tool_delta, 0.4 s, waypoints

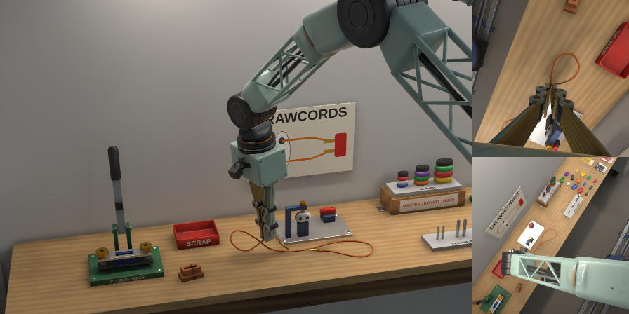R 54 927 1613, 10 99 6, -54 0 84, 3. Camera 1846, -1 41 91, 100 3 0

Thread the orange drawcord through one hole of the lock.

R465447495510485419502
